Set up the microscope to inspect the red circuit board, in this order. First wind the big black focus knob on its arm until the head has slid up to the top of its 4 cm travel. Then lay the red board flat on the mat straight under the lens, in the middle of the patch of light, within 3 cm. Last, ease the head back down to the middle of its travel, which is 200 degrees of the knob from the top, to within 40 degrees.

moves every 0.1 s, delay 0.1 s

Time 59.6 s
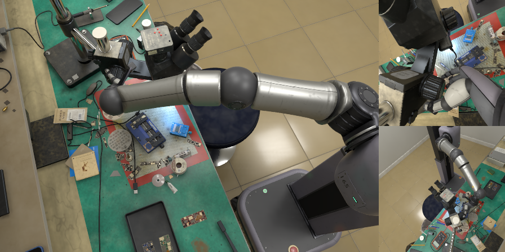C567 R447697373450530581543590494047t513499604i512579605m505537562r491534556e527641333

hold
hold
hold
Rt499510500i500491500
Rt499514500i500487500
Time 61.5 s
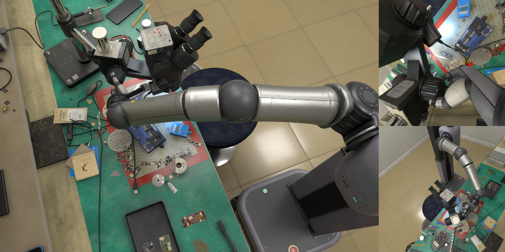C567 R447698373466501594500600499028t509511604i513567605m505537556r491534550e527643324

R496499499501520555500
R497498500498518557500t508529493i502471493m500501498r500501498e500523480
R498497500497515558500i501471492
R499496500495512559500t509530493i502470492r500501499
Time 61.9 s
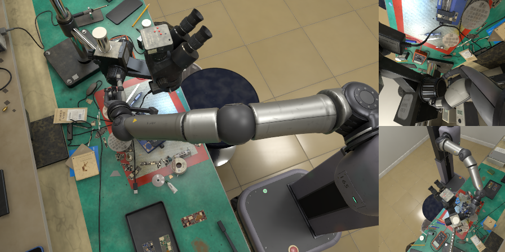C567 R447698373494487599442581507028t509511604i514567605m505537553r491535548e527650316

R499495500494509559500t509529493
R500495500493507559500
R501495501492504559500
R503495501492502559500t509531491i501468490
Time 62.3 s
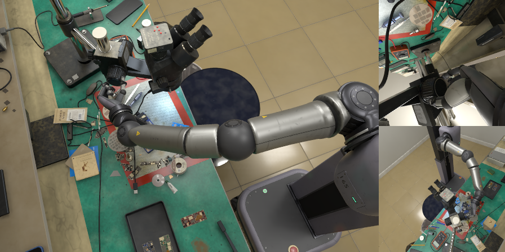C567 R446698372512496599405530513028t510512604i516567606m505538552r491536547e528658309

R504495501492499560500t510532491i501467490
R505495501492496560500
R506496501493493559500
R506497501493490559500t511532491
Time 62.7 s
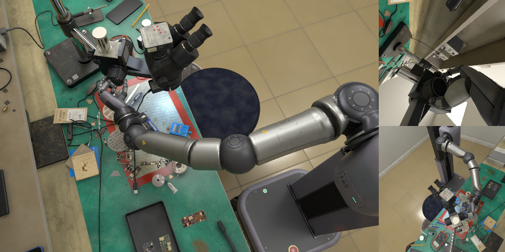C567 R446697372509513599407466513028t510512604i518567606m505538552r491536547e530667304

R507498502494486558500
R507499502496483558500
R507500502498481556500t511532490
R507501502500479553500
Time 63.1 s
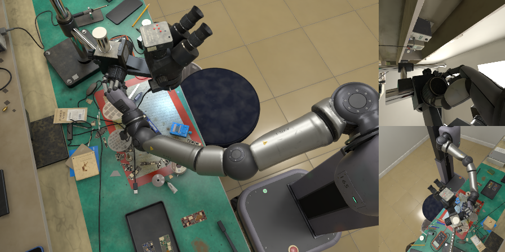C567 R446697372483519597445416507029t512511604i518567606m505538552r491536547e533679304

R507502502502479546500
R506502502503482537500
R505501502502487526500t511533490
hold
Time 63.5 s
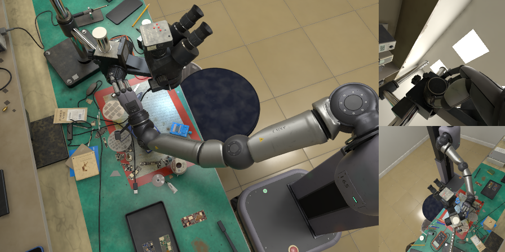C567 R447698373456502590496400500029t513511604i517566606m505538552r491536547e534689315

R503499501501497507500
hold
hold
hold
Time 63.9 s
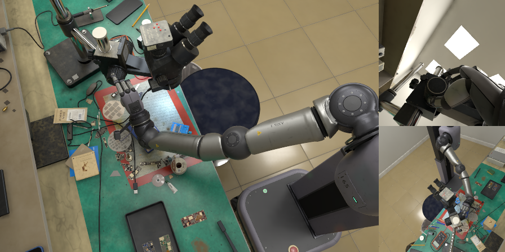C567 R447698373450495587507400499029t513511604i518567606m505538552r491536547e534691321

Rt510530493i498468490
Rt509527494i497475494m500500501
Rt507512501i494490500m500499503r500500501
Rt504495502i496509501m500500505r500499504
Rt502482500i498519498m500498507r500499504
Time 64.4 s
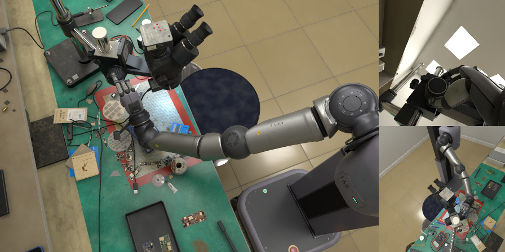C567 R447698372450495587507400499030t512511605i515568606m505538554r491536547e534691321

Rt500483498i500518497m500499507r500498506
Rt498485497i500513497m500500505r500499506
Rm500500502
Rm500501502r500500502
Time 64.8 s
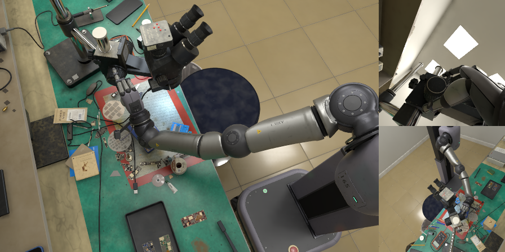C567 R447698373450495587508400499055t513494604i513587604m505536561r491534553e534691322

hold
R502499499t500505501i500496501
R504499493500500499500t500511498i500490499
R506500486499501497500t500514493i500489496
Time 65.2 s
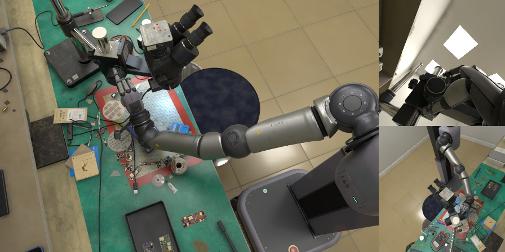C567 R448698373450494587509400499056t513493604i513586605m505537562r491534555e534691322

R506501474498504491500t500514487i500486487
R504503466496508484500t500510489i500489488
R499505462494511474500t500504497i500495497
R494507462493513467500t500507498i501494500m500499498r500500499
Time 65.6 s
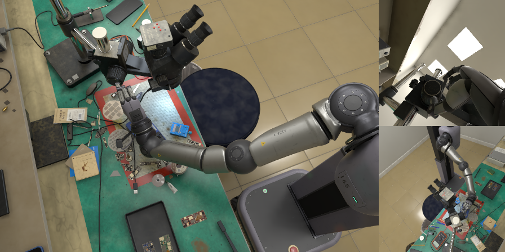C567 R449699365455503589497400501031t513510592i513569593m505537563r491534555e536690311

R492509464491512462500t500501499i500500499m500499500r500499500
R492511466489509459500t500506498i501493496m500500498r500500499e498462470
R493512468488506458500t501512498i502488495m500500497r500500497
R495513469487503457500t500499499i500500499m500500501r500500501
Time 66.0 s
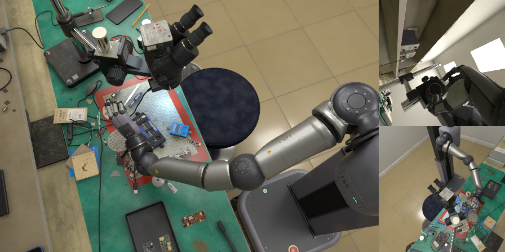C567 R447703354474528592456411514024t513514591i513564592m505537561r491534555e537681298

R497514471487499457500t500496499
R499514471487495458500r500500502
R503514471488491458500
R506515470489487459500
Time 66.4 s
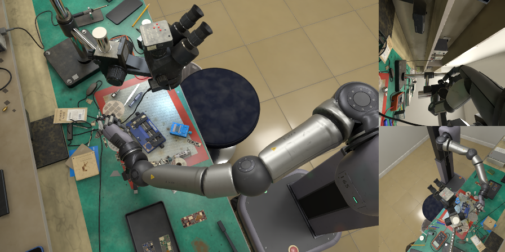C567 R446709344493549587419446524025t513513590i513565591m505536563r491534556e536667293

R510515470490483460500i500501500
R514516469491479462500
R518515468493475465500
R522516467494471467500
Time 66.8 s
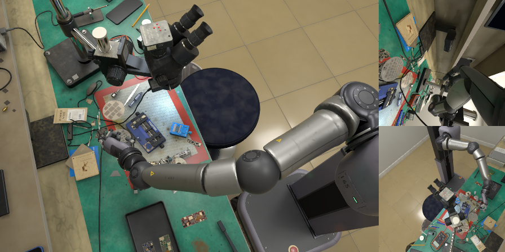C567 R450715334502559580401490510026t513513590i513566591m505536563r491534556e536653291

R526515465494468471500
R530516465494465473500
R533516464494463477500
R536516465493461481500
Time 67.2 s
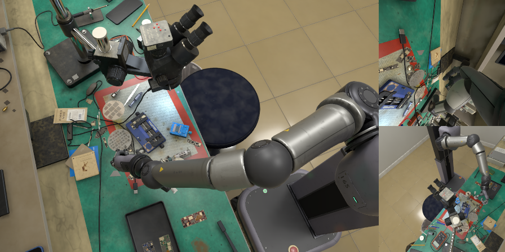C567 R458721322494565576407523472026t513513590i513566591m505536563r491534556e538640292

R539515464491459484500
R542515464489459487500
R544516465488459489500e508482502
R546517466486459491500e502485509
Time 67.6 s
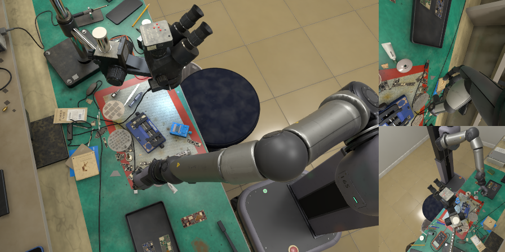C567 R470727310474575561436534431026t513513590i513566591m505536563r491534556e542630292

R548517466485459494500e496487518
R549518466483459498500e492493519
R552519466482459502500e488501520
R554522465482460505500e485511515
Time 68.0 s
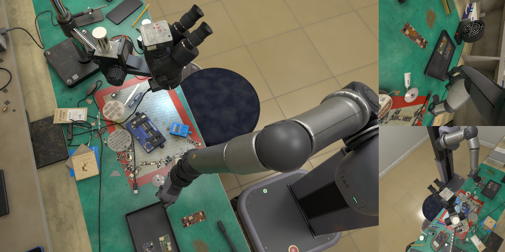C567 R485733297456585530478522405026t513513590i513566591m505536563r491534556e542625296

R556525465484462509500
R554527467485465512500
R547524472488472512500
R536518479491479510500
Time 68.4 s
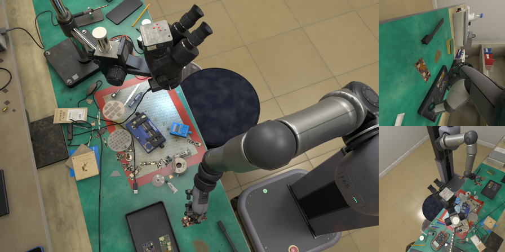C567 R503742285443582492520504402026t513513590i513566591m505536563r491534556e538631298

R522511487495487506500
R511505494497494503500
hold
hold
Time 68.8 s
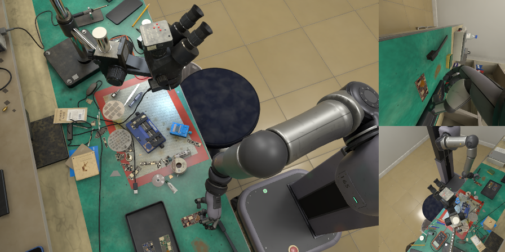C567 R510745280440577478534500406026t513513590i513566591m505536563r491534556e536638296

R501500500
hold
R498503499
R494509499
R490517498500499500500
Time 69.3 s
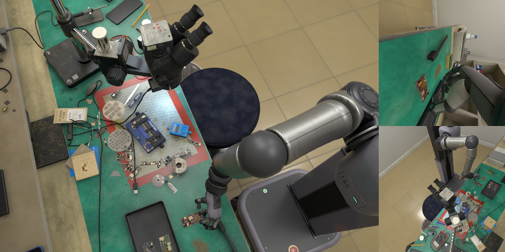C567 R510746280440577478534500406026t513513590i513566591m505536563r491534556e536639296

R487524497
R488525497
R492520498
R496513499
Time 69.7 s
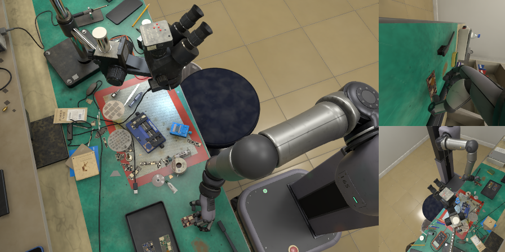C567 R506753279440577477535499406026t513513590i513566591m505536563r491534556e534646297

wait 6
R501500500
hold
hold
hold
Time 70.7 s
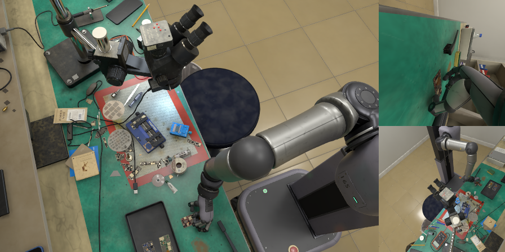C567 R505756279440577477535500406026t513513590i513566591m505536563r491534556e533649297

Rt500504500i500495500
hold
Rt501504500i501495500
R501499499i501495500
Ri501495500
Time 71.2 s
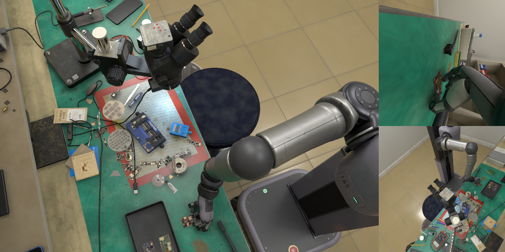C567 R505756279440577477535500406020t513516590i514562592m505536563r491534556e533649297

Rt500499500i500495500
Rt499496500i500495500
Ri500495500
Rt500497500i501495500
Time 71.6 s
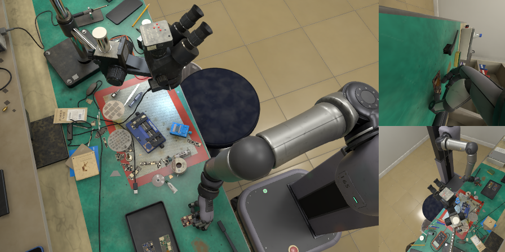C567 R505756279440577477535500406019t513515590i514556592m505536563r491534556e533649297

Ri500495500
Ri501495500
Ri501495500
R500500500t500502500i501498499m500500499
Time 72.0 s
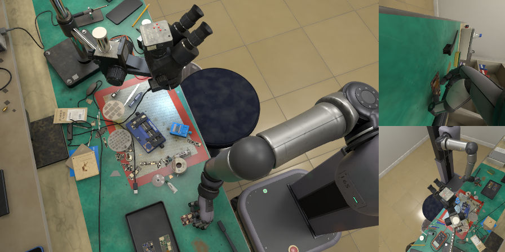C567 R505756279440577477535499406019t513513590i515552592m506536563r491534556e533649297

Rt500505499i501496497m500500498r500500498
Rt500507499i501494496m500500497
Rm500500497r500500497
Rm500500497
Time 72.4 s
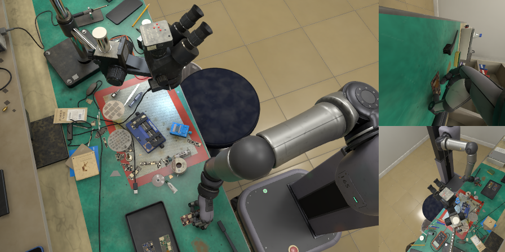C567 R505756279440577477535500406018t514515591i515553592m506536560r491534554e533649297

Rm500500497r500500498
Rr500500498
Rm500500497r500500498
hold
Rm500500497r500501498
R500500499
R500496499
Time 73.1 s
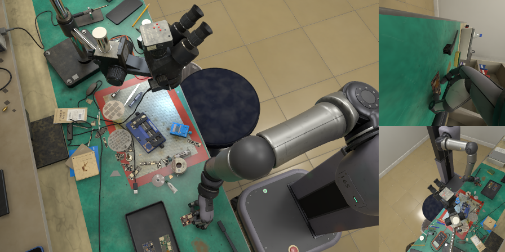C567 R505756279440577478534500406017t513515592i515554593m506537555r491534550e533649297

R500491501500501500500m500501499r500501498
R498482507500503500500t499503498i501493497
R495473517500507500500t499500498i501495498
R490467532500513500500m500500501
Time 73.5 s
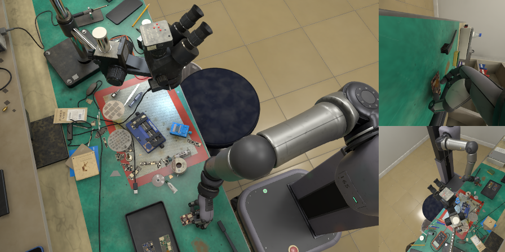C567 R505753280440577478534500406018t514516592i515554593m506537553r491535548e533647297

R485465546500518500500m500500502r500500501
R482467558500524500500r500500502
R481471566500527500500m500500502
R481477571500530500500
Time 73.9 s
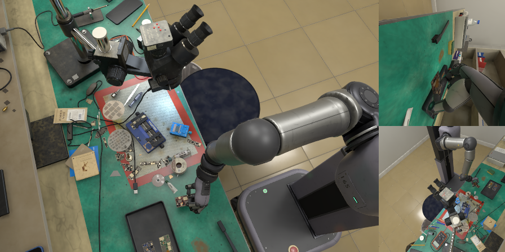C567 R500743294437577490516500401018t513514591i515553593m506537555r491535548e533636303

R481483573500531500500
R482489574500531500500
R483493575501532500500
R483498576501532500500
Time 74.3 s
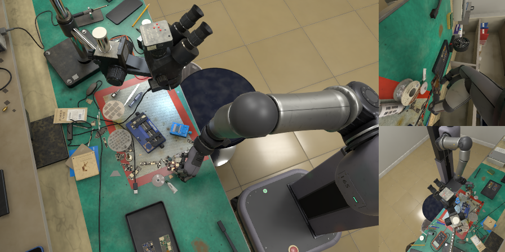C567 R493736319437577512481499402018t513514591i515553592m506537556r491535549e532631314

R484502576501533501500
R485506576500532501500
R487511576500532501500t500502499i501495497
R488516575501532500500t500503499i501494497m500500499r500500499
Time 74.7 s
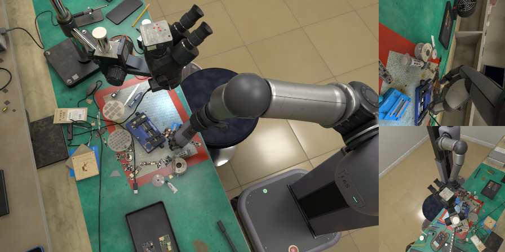C567 R487737345446577534446500416018t513514591i515553592m506537556r491535549e529633325

R490522573501531500500t500504499m500500498
R491528567501528500500i501493497r500501498
R492532559500525500500t499505498i501492496m500500498
R492532544500519500500
